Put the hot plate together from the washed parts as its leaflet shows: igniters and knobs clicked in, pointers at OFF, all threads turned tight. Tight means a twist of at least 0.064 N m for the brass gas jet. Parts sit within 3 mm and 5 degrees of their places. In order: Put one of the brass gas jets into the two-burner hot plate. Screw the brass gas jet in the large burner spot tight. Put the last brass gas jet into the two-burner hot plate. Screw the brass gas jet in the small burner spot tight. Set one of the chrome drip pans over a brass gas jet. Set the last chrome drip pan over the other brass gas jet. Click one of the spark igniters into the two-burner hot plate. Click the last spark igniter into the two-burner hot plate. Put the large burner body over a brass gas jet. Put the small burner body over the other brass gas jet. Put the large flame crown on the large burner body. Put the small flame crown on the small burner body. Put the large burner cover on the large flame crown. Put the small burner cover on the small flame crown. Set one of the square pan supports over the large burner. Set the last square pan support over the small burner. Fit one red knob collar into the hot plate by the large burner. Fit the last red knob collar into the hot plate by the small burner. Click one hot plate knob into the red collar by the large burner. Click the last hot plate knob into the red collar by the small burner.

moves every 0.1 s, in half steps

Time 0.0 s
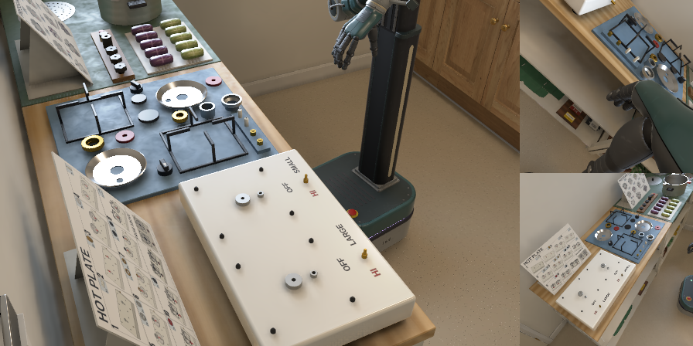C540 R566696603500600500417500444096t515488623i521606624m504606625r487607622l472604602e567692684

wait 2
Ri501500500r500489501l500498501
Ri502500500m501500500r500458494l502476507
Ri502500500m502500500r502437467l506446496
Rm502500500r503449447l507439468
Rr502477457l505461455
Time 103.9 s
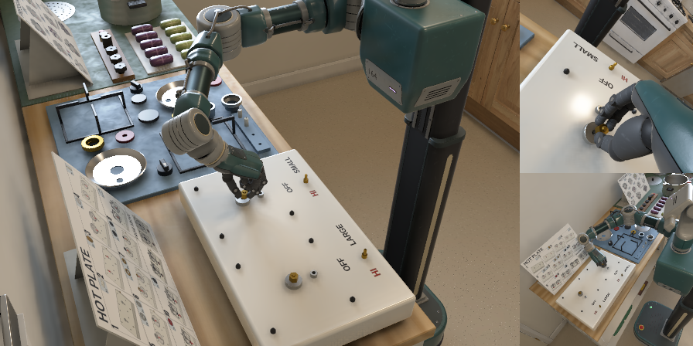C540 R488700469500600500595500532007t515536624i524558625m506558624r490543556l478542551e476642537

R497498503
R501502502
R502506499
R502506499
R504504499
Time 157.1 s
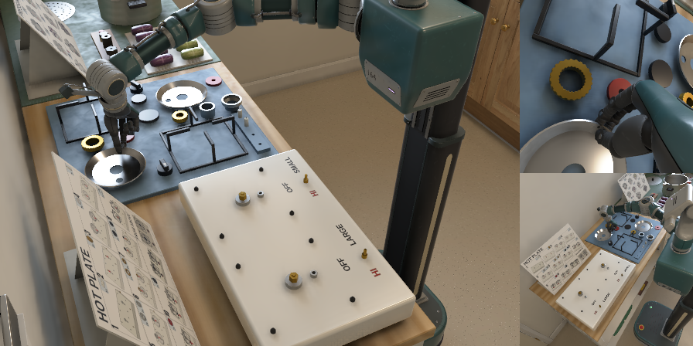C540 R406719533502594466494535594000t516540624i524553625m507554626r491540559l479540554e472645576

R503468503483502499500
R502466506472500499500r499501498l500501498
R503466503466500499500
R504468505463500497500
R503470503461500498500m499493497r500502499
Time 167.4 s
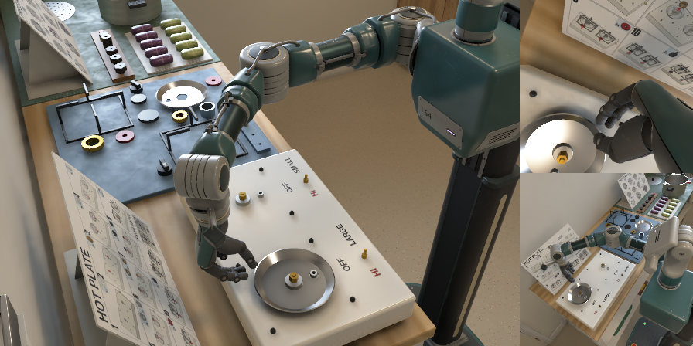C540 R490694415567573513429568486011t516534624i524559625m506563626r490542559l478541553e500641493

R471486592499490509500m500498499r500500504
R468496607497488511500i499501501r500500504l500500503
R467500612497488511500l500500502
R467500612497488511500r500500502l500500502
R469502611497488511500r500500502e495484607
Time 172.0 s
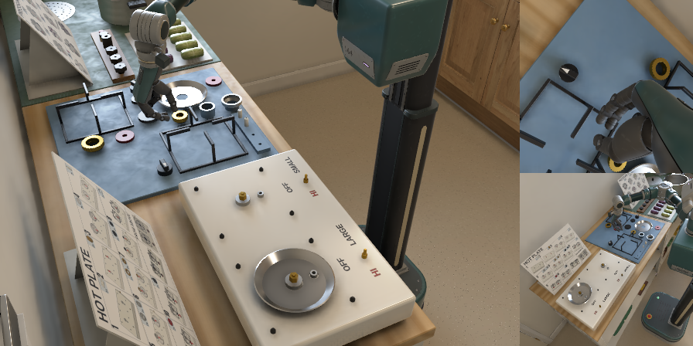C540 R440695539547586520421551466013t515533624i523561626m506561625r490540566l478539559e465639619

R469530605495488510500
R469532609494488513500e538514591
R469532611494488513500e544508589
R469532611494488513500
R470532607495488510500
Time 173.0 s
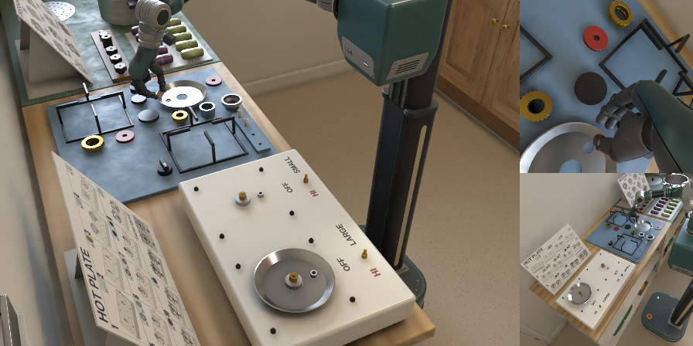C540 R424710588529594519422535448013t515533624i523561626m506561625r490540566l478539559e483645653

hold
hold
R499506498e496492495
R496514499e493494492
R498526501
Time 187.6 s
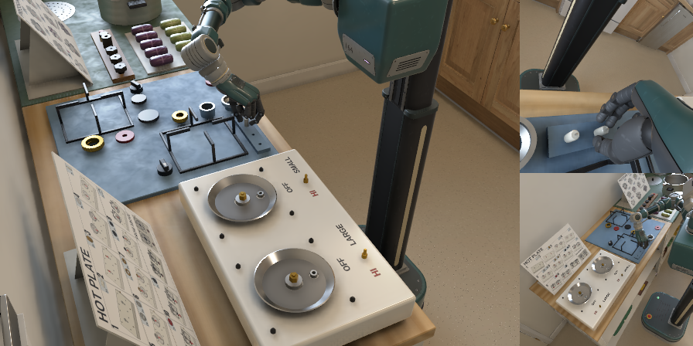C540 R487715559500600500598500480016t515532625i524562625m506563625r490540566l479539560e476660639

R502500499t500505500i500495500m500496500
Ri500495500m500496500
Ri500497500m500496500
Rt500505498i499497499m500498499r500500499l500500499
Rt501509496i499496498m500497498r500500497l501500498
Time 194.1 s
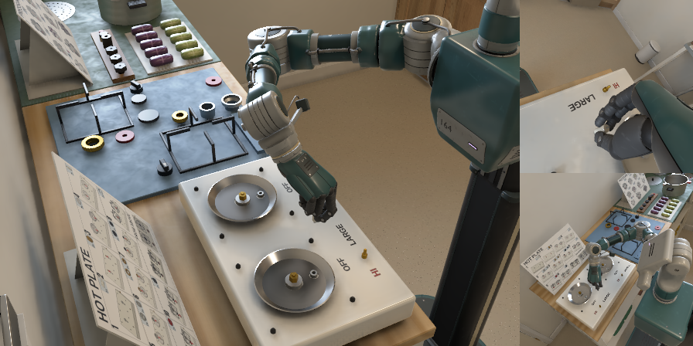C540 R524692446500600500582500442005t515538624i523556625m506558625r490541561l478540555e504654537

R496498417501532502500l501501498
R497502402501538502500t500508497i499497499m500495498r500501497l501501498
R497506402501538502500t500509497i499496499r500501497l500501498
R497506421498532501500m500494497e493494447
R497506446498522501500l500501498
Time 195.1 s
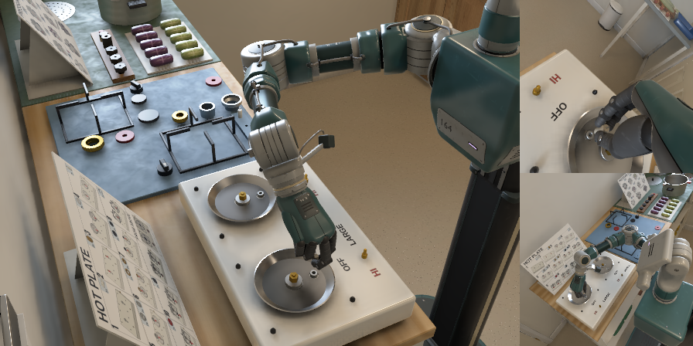C540 R522694419500600500555500417004t515538624i523555625m507558625r490543556l478542551e501654519

R504500499t500503499m500497499r500499502l501499502
R504504499i500499500r500499502l501499502
R501510497t500503499r500499502
R501516497t500502499m500498499r500499502l500499502
R501520497i500500499r500500502l500499502
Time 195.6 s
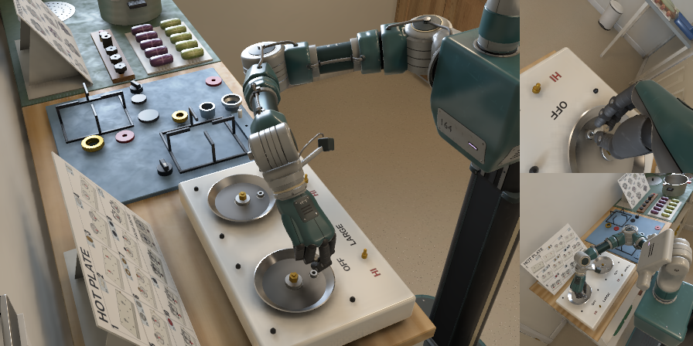C540 R521696419500600500555500417005t515537624i524555626m507559625r490541559l479540554e502655518

R503522497t500501499m500499499r500500502l500499502
R504516499t500503499m500498499r500500502l501500502
R502508499t500505499i500499500l501500501
R502504499t501509497i499497499m499495498r500500498l500501499
Rl500500498
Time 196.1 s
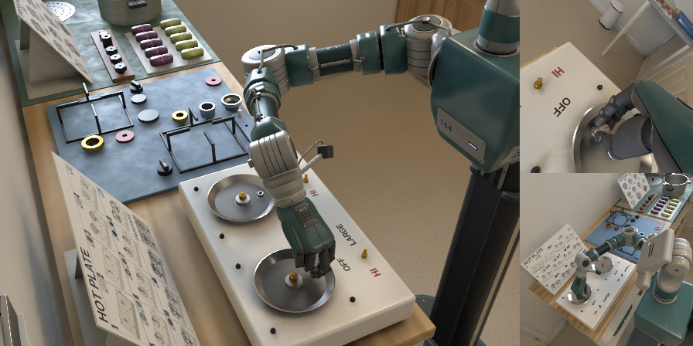C540 R521700419500600500555500417004t516538624i524555625m506558625r490541562l479540556e502657518

Rt500508498l500501498
Ri499497499r500501497l501501498
Rt500508498l500501498
Rr500501497l500501498
Rl500501498
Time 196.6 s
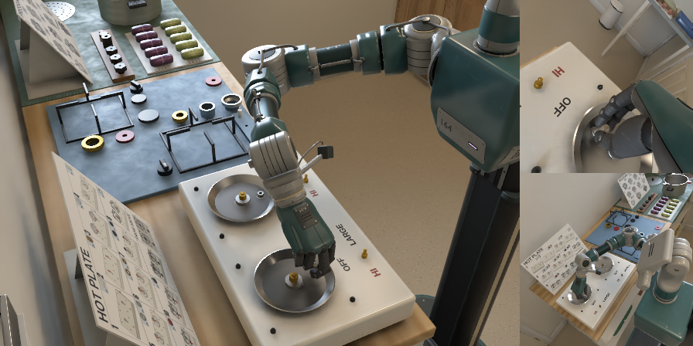C540 R521700419500600500555500417003t516538624i523555625m506558625r490542557l478541552e502657518

R502502499t500511496i499495498m500494497
hold
R502506499t500512495i499494498r499501499
R504508499t500514495i499494498m500493497
R504514499t500515494i499493498m500492497
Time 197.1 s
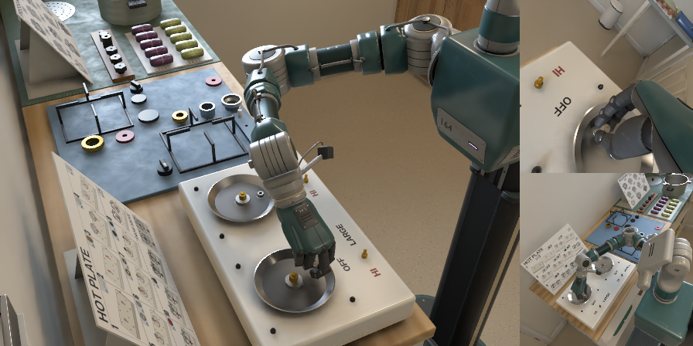C540 R521700419500600499555499417002t516539624i523554625m506557624r490543556l478542551e502657519

R502520499t501516494
R502524499
R502524499
R502524499t501517493i498493497m500494497
hold
hold
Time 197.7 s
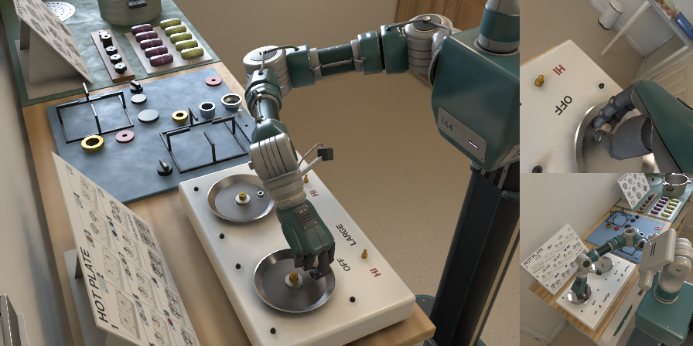C540 R521701419500600499555499417001t516539623i524554624m506557624r490543556l478542551e502658519

hold
R504514499
R504506499
R504498499
R504490499
R504490499
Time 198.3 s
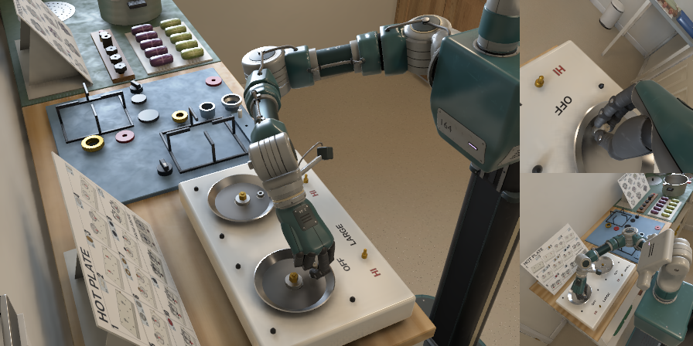C540 R521700419500600500556500417002t516539623i524554625m506557624r490543556l478542551e502658519

hold
hold
R504496499t500508497i499496498m500496498
R504500499t500499500i500499500m500499500
R504502499i500501500m500501500
Rt500499500i500502500m500502500
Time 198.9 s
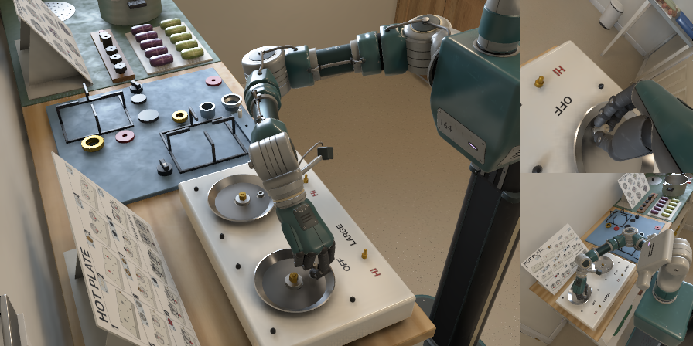C540 R521700419500600500555500417005t516537624i524555625m506558624r490543556l478542551e502658519

R504500499t500499500i500503500m500503500
Rt500498500i500503500m500504500
Rt500492500i500509500m500507500r500498504l501498502
R502500499t499491500m500505500r500499503l500499503
Rt499494501m500503501r500498507l501498506
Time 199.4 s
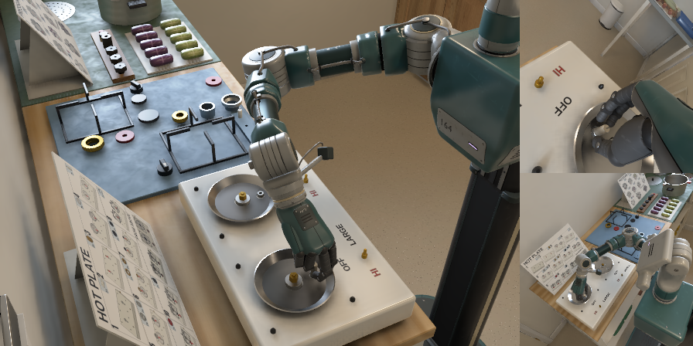C540 R521700419500600500555500417021t515529624i524565625m506565625r490542559l478541553e502658519

Rr500500504l500499504
Rr500500504
Rr500500502l500500502
Rr500500502
Rr500500502
Rl501500501
Rr500499501
Rl500500501
Rr500499501
R502494499
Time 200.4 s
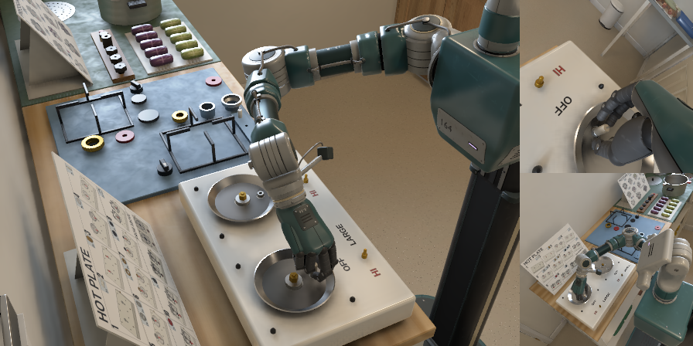C540 R521700419500600500555500417023t515528625i524566625m506566625r490540566l478539559e502658519

R502486499
R503472503
R504458507e495472504
R509456520501496502500t500499500i500501501m500501500e496474514
R516466541500492500500e500484534
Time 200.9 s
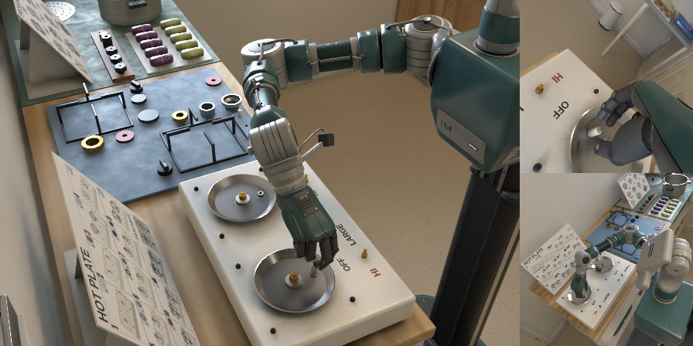C540 R521694420500600500556500417023t515528625i524566625m506566625r490540566l478540559e501653520

R521486563500488500500
R523506577500486500500
R525518570502486499500
R518516549502490499500
R510510524502494499500
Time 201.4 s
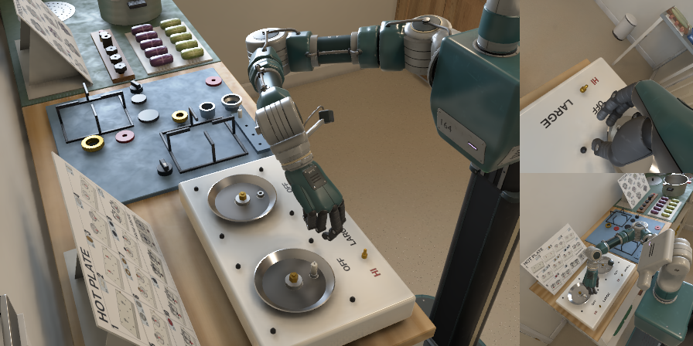C540 R526694438500600500565500424025t515527625i524567626m506567625r490540566l478540559e504654535

R505504509
hold
R504500499
hold
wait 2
B500497500
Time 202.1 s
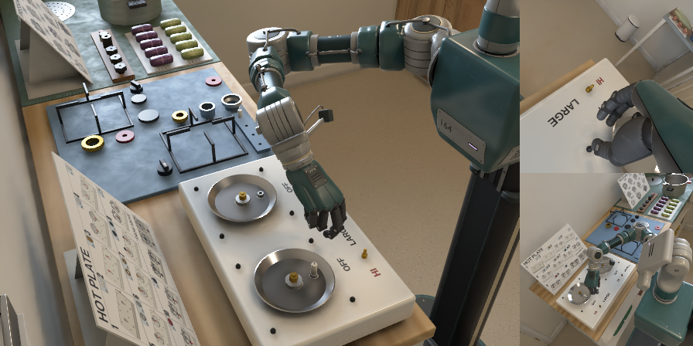C540 R527694439500600500566500425025t515527625i524567626m506567625r490540566l478540559e504655536

B500492500
B500486500
B500480500
B499475500
B499469500
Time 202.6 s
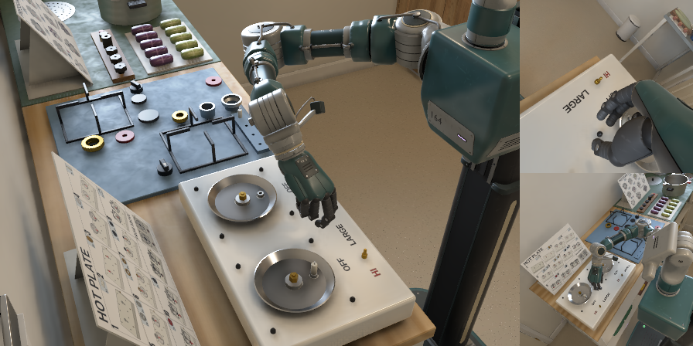C540 R523694446500600500566500425025t515527625i524567626m506567625r490540566l478540559e501655543

B499465500
B500460500
R502500499 B500457500
B499453500
B499450500
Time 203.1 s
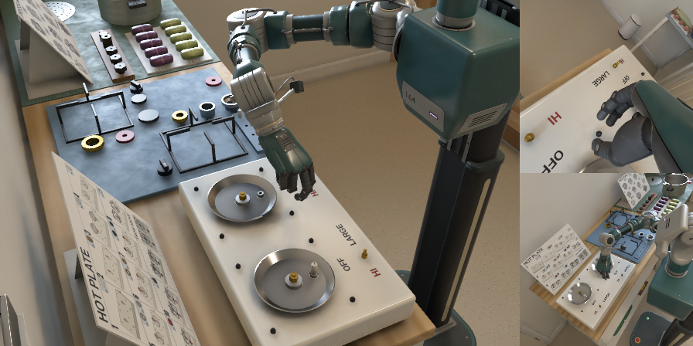C540 R514694465500600500566500425025t515527625i524567626m506567625r490540566l478540559e492655562

B499447500
B499445500
B499443500
B499442500
B499442501
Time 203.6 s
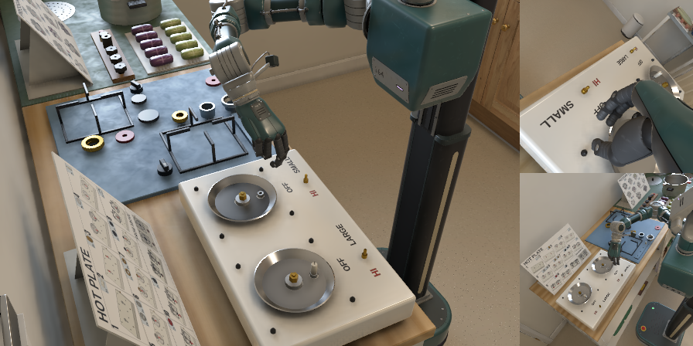C540 R502694492500600500566500425025t515527625i524567626m506567625r490540566l478540559e480655589

B499443501
B499443500
B499445500
B499446500
B499449500
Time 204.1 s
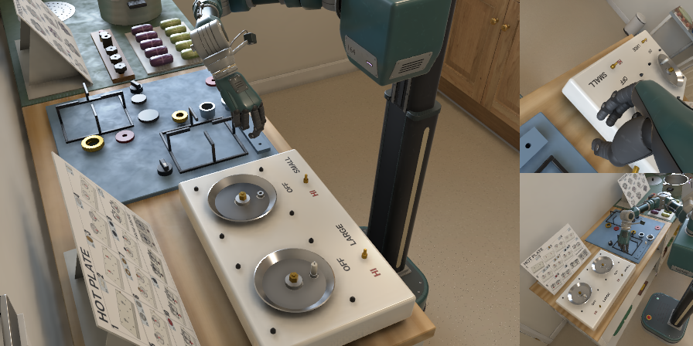C540 R490694519500600500566500425025t515527625i524567626m506567625r490540566l478540559e467655615

B499452500
B500456500
B500460500
B499464500
B499469500
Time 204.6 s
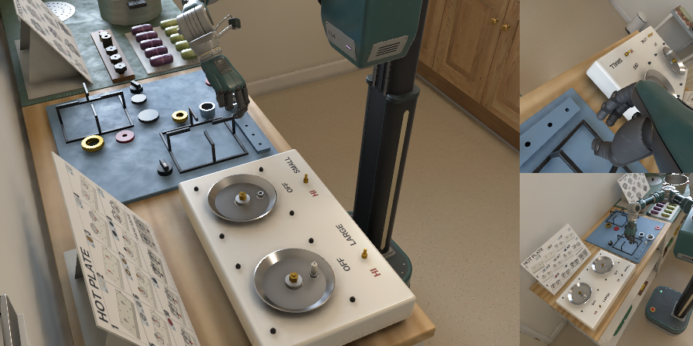C540 R480694541500600500566500425025t515527625i524567626m506567625r490540566l478540559e458655636

B500474500
B500479500
B500484500
B500490500
hold
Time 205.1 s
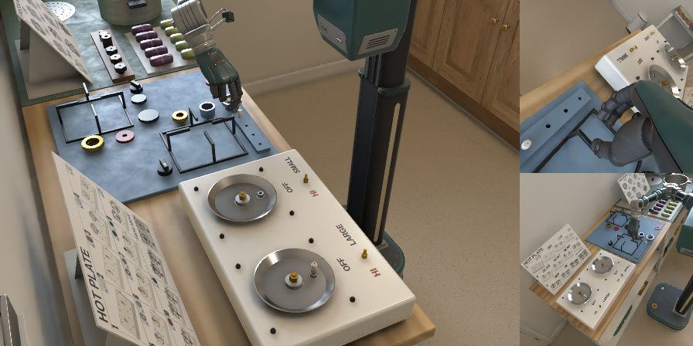C540 R476694549500600500566500425025t515527625i524567626m506567625r490540566l478540559e453655645

hold
hold
R506504511500498500500
R509510527500496500500
R517520545500492500500
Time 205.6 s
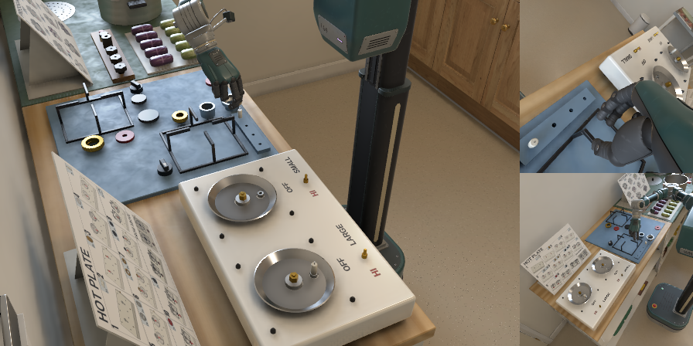C540 R477696552500600500567500426025t515527625i524567626m506567625r490540566l478540559e454655647

R524530560500488500500
R528538565500488500500
R524540561500488500500
R519532546500490500500
R514522529500494500500
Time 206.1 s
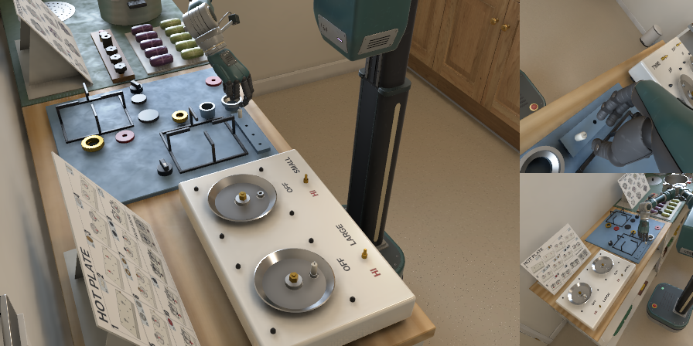C540 R482704566500600500574500433025t515527625i524567626m506567625r490540566l478540559e460658661

hold
R503504503
R502500499
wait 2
R503502501
R503506501
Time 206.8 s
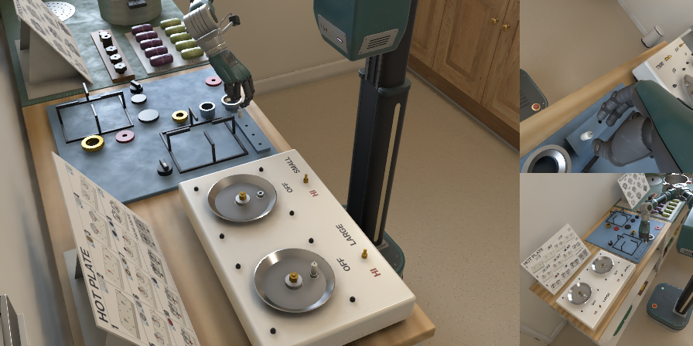C540 R482706568500600500575500433025t515527625i524567626m506567625r490540566l478540559e461659663

R503514503
R504522505
R503532503
R503536501
R502530499
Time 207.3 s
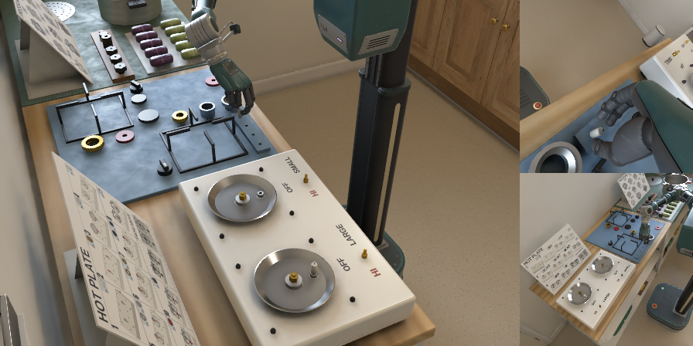C540 R482712569500600500575500433025t515527625i524567626m506567625r490540566l478540559e462661664

R502520499t500505500i500495500m500497500
R504510499t500507500i500493500m500495500
R504504499i499493500m500495500
Rt500506500i499493500m500495500
Rm500495500
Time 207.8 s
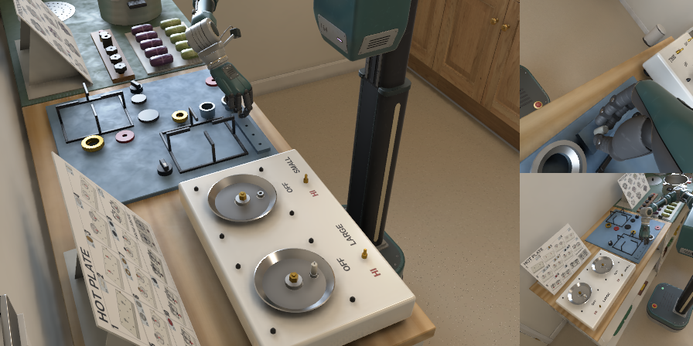C540 R482715569500600500575500433009t515535625i523558626m506560626r490540566l478540559e462662664

Rt500503499i500497499m500498499
Rt501508497i500496498m500496498r500500498l501500499
Ri500496499m500497499r500500497l501500497
Rt500506498
Rt500508498i499495498m500495498r500500497
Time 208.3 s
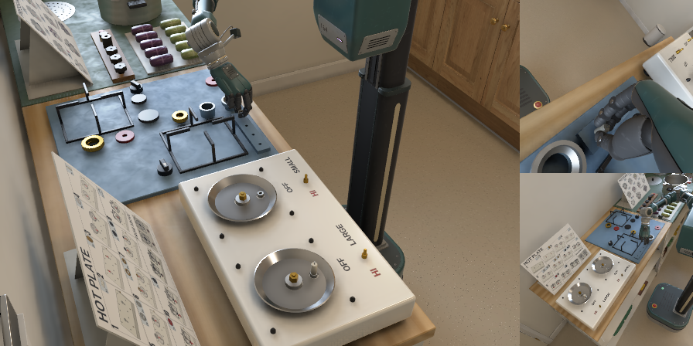C540 R482715569500600500575500433004t515538624i524555626m506559625r490540563l479540557e462662664

Rr500500497l500500498
R502498499t501506498m500496498l500500498
R502488499i499498500m500497499r500500497l500501498
R503474497t501505499r500501498l500501498e496484499
R504454486500502500500e489476491
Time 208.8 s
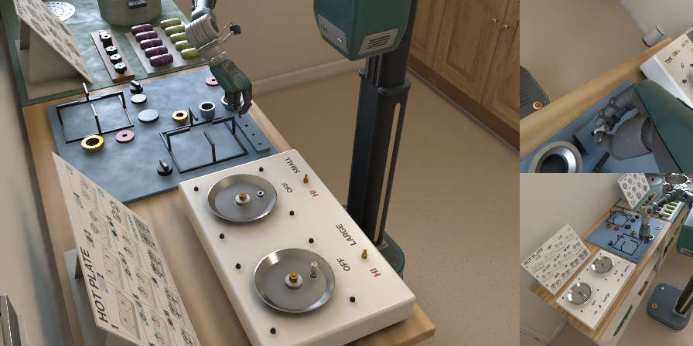C540 R482712569500600500574500433004t515538624i524555626m506558625r490540559l478541554e462661664

R507442470500506500500t500504499r500501499
R510442442502514499500t500504499i500498499m500498499r500501500
R516450413502520499500l501500501
R518464389500524500500t500503499i500499499
R519474378501528502500t500502499r500500501l500499502
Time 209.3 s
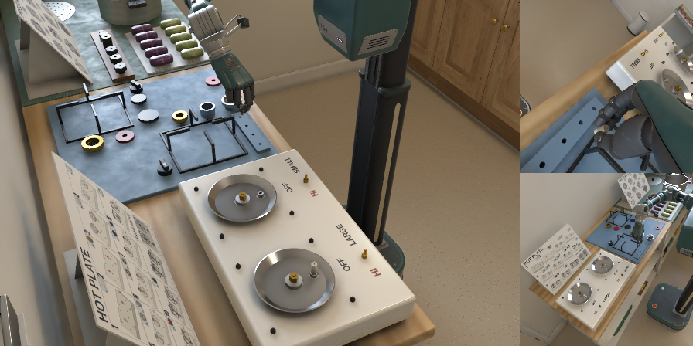C540 R485699548500600501563500422005t515537624i524555625m506558625r490541560l479541554e455658648

R520480375501530502500m500499499r500500502l500499502e475492384
R521484373498530501500t501503499m500498499e483492385
R521486373498530501500t501506499i499498500m500497499e492490385
R520486374499530503500t501510497i499496499m499495498r500500498l500501498
R520484374499530503500
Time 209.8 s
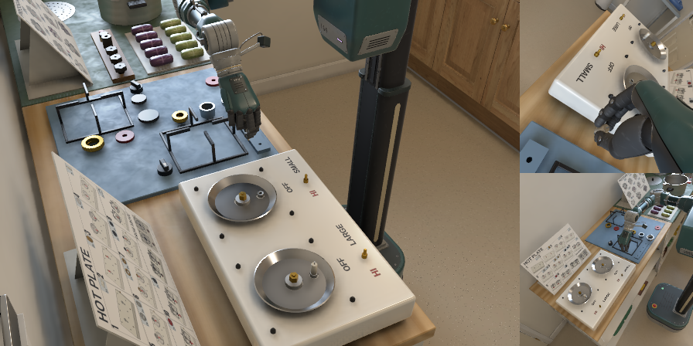C540 R490695515500600501540501408003t515538624i524555626m506558625r490541560l478540555e451655616

R520486374498530501500t501507497m500496498r500500497l501501498
R520488374498530501500t500504499i499497499m500497499r500501498l500501498
R520492374499530503500t500503499i499498499e537486387
R519498378499530503500t500505499e544484391
R518506387499528503500l501499500e546474403
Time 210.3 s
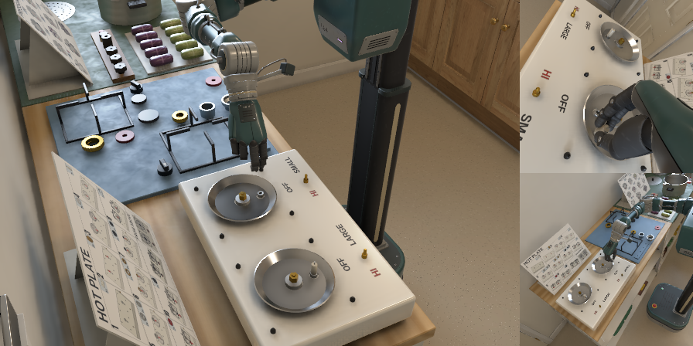C540 R496693483501600501514501401004t515538624i523555625m506558625r490542558l478541552e459652586

R512508416499520503500l501499501e538468429
R508508447499514503500t500504499r500500501e526480458
R503504476
Rt500503499m500498499l500500501
R498500501498500501500i500499500r500499501
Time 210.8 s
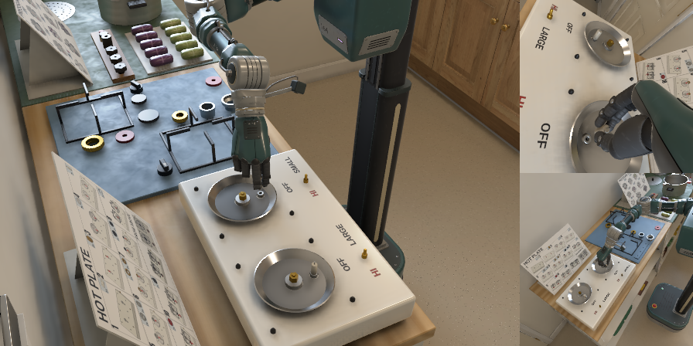C540 R497694473500600501506501400004t515537624i523555625m506558625r490542559l479541554e466647574

Rt500503499r500499502l500500501
Rl500500501
R503502503
R504506505t500502499l501499501
R504512505r500500501
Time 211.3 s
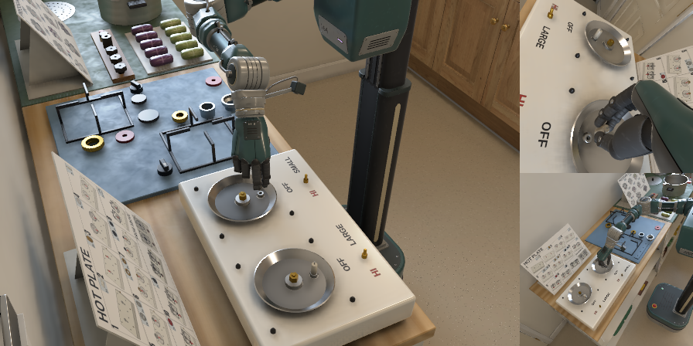C540 R497695473500600500506500400005t515537624i524555626m506558625r490541561l479540555e465648575

R502518508
R504520505t500504499i500498499
R503520503t500505499m500497499r500500499
R503514501l500501499
R501510502t500506499r499501498
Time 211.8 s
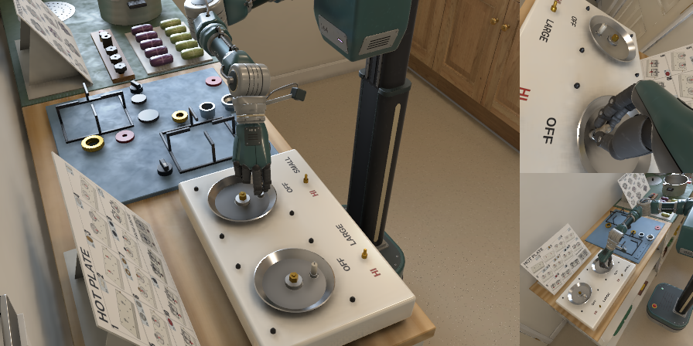C540 R497699474500600500506500400004t515537624i524554625m506558625r490541561l479540555e465650575

Rt500506498m500497498r499501498l500501498
Ri499498500r500501498
Rm500497499r500501498l500501498
hold
Rt500507498i499498499m500496499r500501498
R503500501l500500499
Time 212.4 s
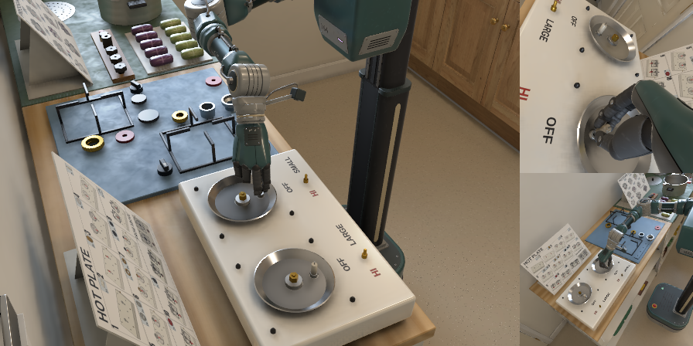C540 R497699474500600500506500400003t515538624i523554625m506558624r490543558l478542552e465651575

R503496501t500506498
R503496501i500498499
R503496503
R503498503t500505499m500497499
R503502503t500504499i499499500r500499501l501500501
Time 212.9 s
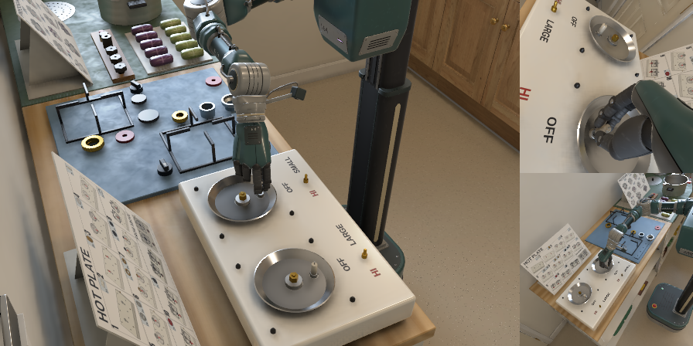C540 R497699474500600500506500400003t515538624i524554625m506558625r490543557l478541552e465650576

R503506501
R503508501
Ri500498499r500500501l500499501
hold
R500506500
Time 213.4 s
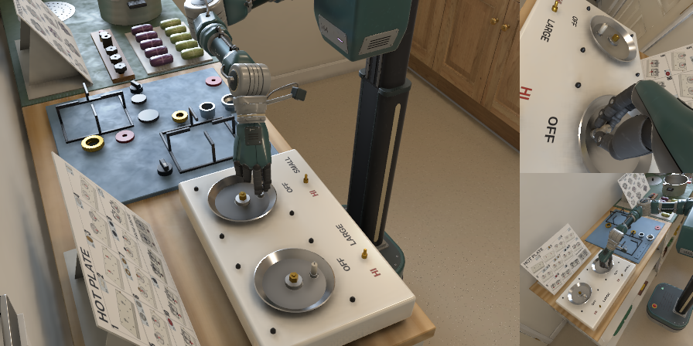C540 R498699474500600500506500400004t515537624i523554625m506558624r490542558l478541553e465651576

Rt500505499m500497499
Rt500507498
R503500501r499500499l500501499
R503496501
R500496500t500506498
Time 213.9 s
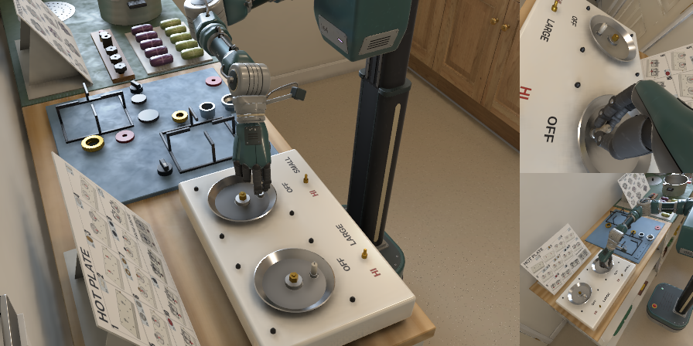C540 R497699474500600500506500400003t515538624i524554625m506558625r490542558l478541552e465651576

R499496498t499503499i500499500m500497499
R499498498r500500501l501499501
R502502499
R503506501m500498499r500500502l501499502
R503508501
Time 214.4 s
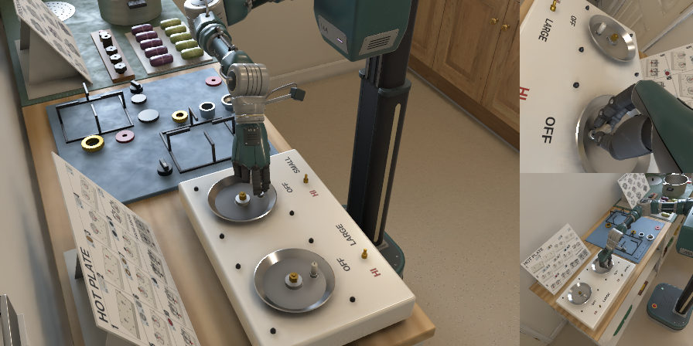C540 R497699474500600500506500400004t515537624i524554625m506558625r490542559l478540553e465651575

hold
R501506502
Rt500505499m500497499
Ri499499499r500500499l500500499
Rt500506498i499498499l500501499
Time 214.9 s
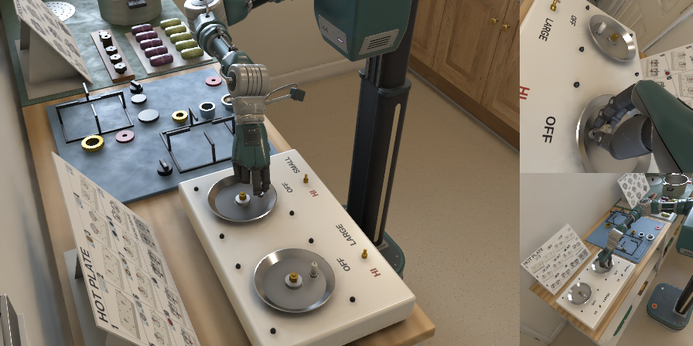C540 R497699474500600500506500400004t515537624i524554625m506558624r490542560l479540554e465651575

R503500501t500505498
R503496501i500499500r500500499
R503494503t500507498i499498499m500496498
R504496505t500506499m500496499l500500499
hold
